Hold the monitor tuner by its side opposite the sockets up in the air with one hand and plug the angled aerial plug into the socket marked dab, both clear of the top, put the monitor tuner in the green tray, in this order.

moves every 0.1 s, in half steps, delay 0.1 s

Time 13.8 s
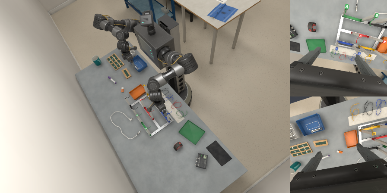C558 R400804513500600500554500416110e359721559 L461804393500600500446500584110e514721425

hold
B497500503
B489500512
B478500524
L510498503 B466499537
B456498548
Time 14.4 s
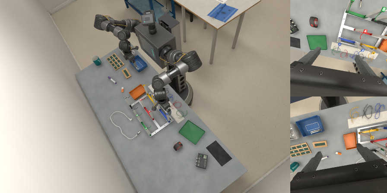C558 R406804513501600500557500418110e362721558 L472804396501600500443500582110e522721429

R510496504 B447497558
L508496504 B441497562
R500500502 B435496568
B433496572
B432495574
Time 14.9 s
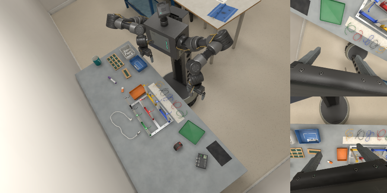C558 R442804519500600500574500433110e387721553 L533804420500600500426500567110e570721461

B433495571
B435496568
B440497561
B447497556
B456498548
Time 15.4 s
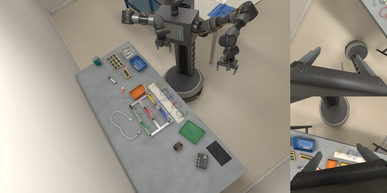C558 R475804535500600500587500452110e416721555 L587804459500600500413500548110e617722513

B466498536
L494502494 B477499523
R494502494 B489499511
R491502495 L491502492 B497499507
R491502495 B500499516
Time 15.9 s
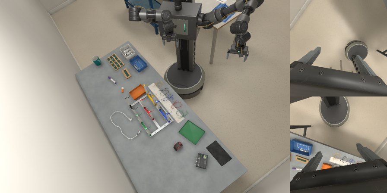C558 R491804546500600500593500462110e430721559 L610804484500600500407500538110e634722540

B500499531
L507500504 B500499545
R509498504 B500499557
L505500503 B500499566
B501499573
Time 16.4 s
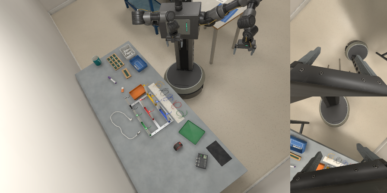C558 R501804542500600500597500476110e437721549 L629804498500600500403500524110e643721554

L499498502 B501499575
B501499577
B500499576
B500499571
L500500500 B500499561
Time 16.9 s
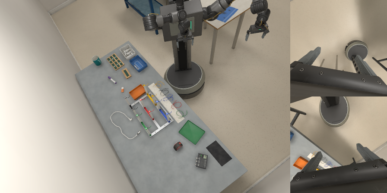C558 R523804540500600500600500504110e460721529 L658804533500600500400500496110e656721591

B501499552
B501499541
B500499528
L498500496 B500499513
R496498502 L496498497 B504499501
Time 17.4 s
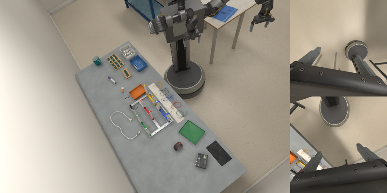C558 R535804541500600500598500519110e477721520 L669804554500600500402500481110e659722616

L496498495 B511499495
B519499493
B527499492
B535499491
R503502496 B542499490
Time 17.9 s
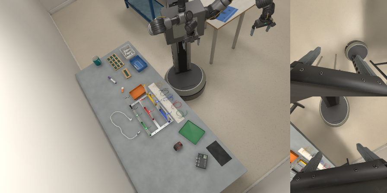C558 R533804532500600500599500515110e474721514 L667804539500600500401500485110e660721603

B549499487
B555500483
B561500480
B565499476
B569499472
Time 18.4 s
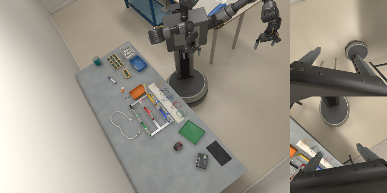C558 R530804503500600500600500506110e470721492 L664804499500600500400500494110e662721566

B570499472
B573499470
B573499469
L498500497 B572499469
B572499468
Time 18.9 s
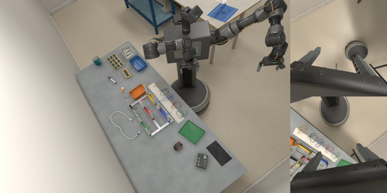C558 R521804465500600500600500495110e460721461 L654804446500600500400500505110e659721513

B569499468
B564499470
B560499471
B554500474
B549500477
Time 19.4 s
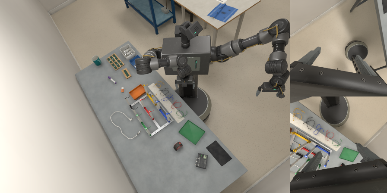C558 R510804434500600500599500485110e448721434 L640804401500600500401500515110e651721463

B542500479
B534500481
L502498504 B525500486
B517500491
B509500495
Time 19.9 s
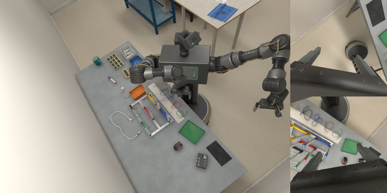C558 R500804414500600501598500478110e439721418 L628804372500600500402500522110e644721434

hold
hold
hold
L497500500
hold
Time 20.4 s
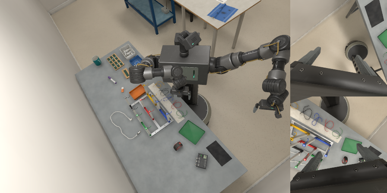C558 R500804413500600500597500478110e438721417 L628804371500600500403500522110e643721431

hold
hold
hold
E492500
E472500
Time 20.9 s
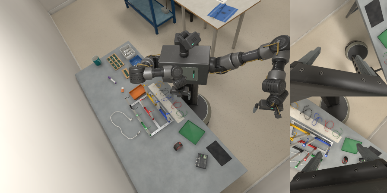C558 R500804413500600500597500478110e438721417 L628804371500600500403500522110e643721431

E442500
E408500
E379500
E356500
E344500
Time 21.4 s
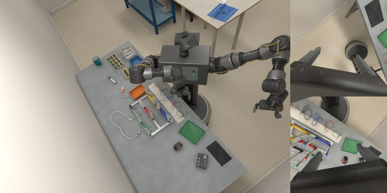C558 R500804413500600500597500478110e438721417 L628804371500600500403500522110e643721431

E343500
E351500
E369500
E396500
E430500
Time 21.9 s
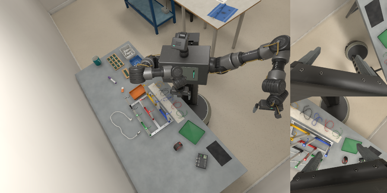C558 R500804413500600500597500478110e438721417 L628804371500600500403500522110e643721431

hold
hold
hold
hold
hold
hold
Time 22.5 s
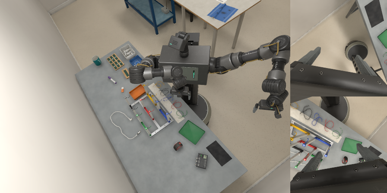C558 R500804413500600500597500478110e438721417 L628804371500600500403500522110e643721431

hold
R481502502503504500460 L499506498495500507500
R461504503504510499460 L499510496490500516500
R440506502507516499460 L499516496483502527500
R428506503510520500500 L498518494479502532500
R421508504511522501500 L498520494478502533500
R417508505511524501500e417508525 L497520492479502535500
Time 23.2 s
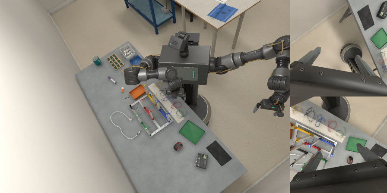C558 R490805413501600504595501469110e428723417 L627807370485598491404488524110e653731438

R413510503511524501460e419500536 L497518492479502535500
R411508504512524498460e419504539 L497516492479502535500
R413510506513524500460e419514534 L494516492478504533500
R411510504511526501461 L493516491476504534500
R413512503511526501500e430518538 L493516491476504534500
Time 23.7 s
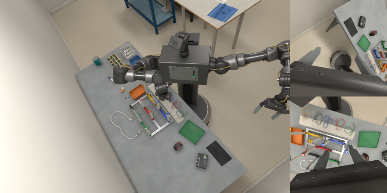C558 R469807415503599514587504451055e407726424 L627811368458587474411465530110e666754449

R413510503511526501500e435508547 L493514491476504534500
R413510503510526500500e439508549 L494514492478504533500
R413512503510528500500e442512546 L493516491478506533500
R414514502510528503500e451508547 L491518489478506533500
R413514500510528503500e458506546 L487518487476508534500
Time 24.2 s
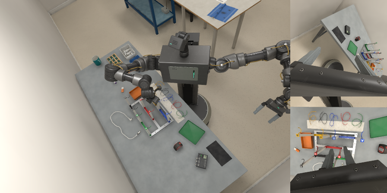C558 R449810415507597522574509433030e391730435 L625815366435565462425449542110e669764458

R416514500510528503500e462506546 L484518487475508533500
R414514502508530501500e465502546 L483518485473510534500
R414516502510532503500e467506542 L478520482474512531500
R413518500508532504500 L473522478474514531500
R416520500508532504500 L464528475471518528500
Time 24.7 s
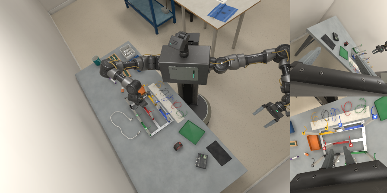C558 R428813416513595527555516418030e382731446 L621819362417536458444441559110e671774458

R416522498505532503500 L457532468470522526500
R418524499505534503500e473520527 L442538462468526521500
R416526498505536506500e483508527 L428542455467530513500
R416528498505538506500e485508522 L416544449468532502500
R418530496503538508500 L411546446473534491500
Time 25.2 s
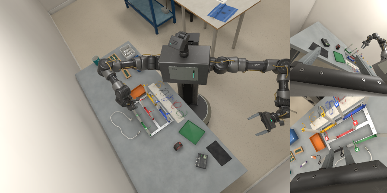C558 R408819416519594528530522407030e374736453 L609827354405510470469450581110e669785438

R419536495502542509500 L408544445475532482500
R422542495499544511500 L406542447476532473500
R429548495496546514500 L412538450479528468500
R438550493494548518500 L417534451481526464500
R448552490492548519500 L424534453484524464500
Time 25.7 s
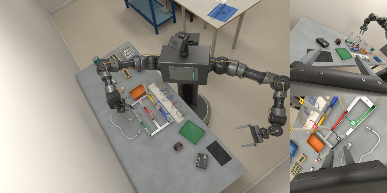C558 R389828414521595522494523403030e368743459 L588838341402520494488471595110e658789411

R458552490489546519500 L427532453484524464500
R463552491489546519500 L427532453484522461500
R465554492489544519500 L427530453484522461500
R467562493489544519500e478552517 L427530453484522461500e407468418
R469570494489542519500e480554513 L426532452483524462500
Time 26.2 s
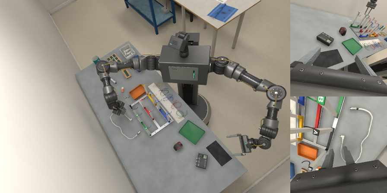C558 R379839412513599510458514410030e363752464 L571845331411546507500485599110e640780389

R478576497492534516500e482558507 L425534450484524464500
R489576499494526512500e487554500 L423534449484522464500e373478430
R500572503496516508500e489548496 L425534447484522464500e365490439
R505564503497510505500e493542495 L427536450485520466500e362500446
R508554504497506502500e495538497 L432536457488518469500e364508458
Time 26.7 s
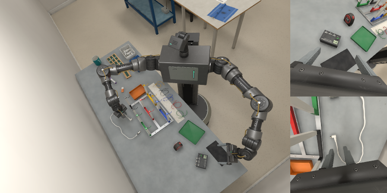C558 R374858412501600501432502426030e359765465 L552854318433573515518497598110e612775372

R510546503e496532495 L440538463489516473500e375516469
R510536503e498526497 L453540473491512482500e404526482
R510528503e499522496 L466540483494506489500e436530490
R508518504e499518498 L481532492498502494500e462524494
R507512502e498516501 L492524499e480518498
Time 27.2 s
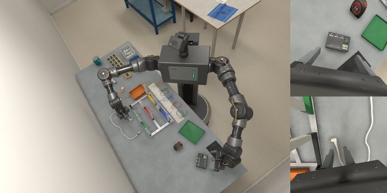C558 R376868412500600500430500428030e358773464 L539862310450585516529500596110e586780365

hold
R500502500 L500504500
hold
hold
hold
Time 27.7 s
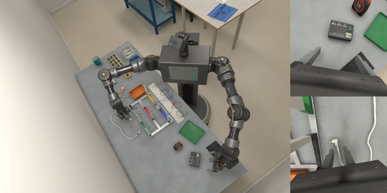C558 R377871412500600500430500428030e358775464 L537866310451586515530500595110e583782364

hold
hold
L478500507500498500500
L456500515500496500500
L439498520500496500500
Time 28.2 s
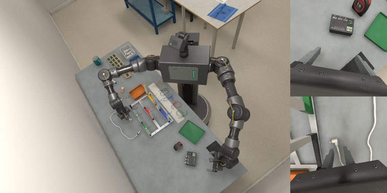C558 R377871412500600500430500428030e358775464 L537866310451586515530500595110e583782364

L438498519499496498500
L447500517499496498500
L457500514500496500500
L470500511
L479500506500498500500
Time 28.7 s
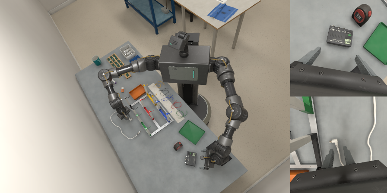C558 R377871413500600500430500428030e358775464 L523866314452586513526500597110e580781364

L490500503500498500500
hold
hold
hold
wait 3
R506514501 L484516502
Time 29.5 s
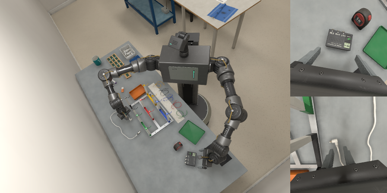C558 R377871412500600500430500428030e358775464 L520866315451586513525500597110e580781364

R511528501 L471532505
R511536501 L462546507
R506536501e499528496 L468546505
R503530500e499528498 L474542506
R501526502 L481534505
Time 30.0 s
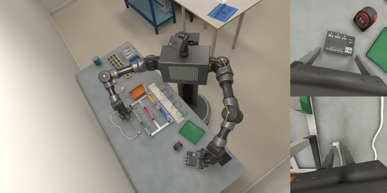C558 R378877412500600500430500428030e358778462 L514873316451586513525500597110e574787364

R500518500 L485526504
R500512500 L490520503
R500506500
hold
hold
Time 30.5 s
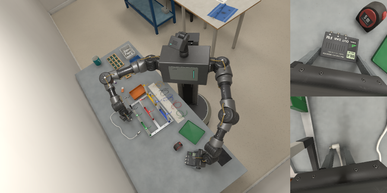C558 R378881413500600500430500428030e358781461 L511879317451586513525500597110e570792365

R500500500500500500470 L501500502500500500460
L500500500500500500460
L500500500500500500460
L500500500500500500460
L500500500500500500490
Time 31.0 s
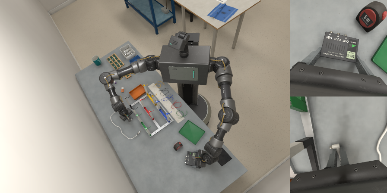C558 R378881413500600500430500428011e358781461 L511879317451586513525500597100e570792365

L500500500500500500490
L500500500500500500490
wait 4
R494478499 L500480500
R488454497 L500460500
R481426492 L500434500
R477410487 L501420502
R484398474500504500500 L497406502498500501500
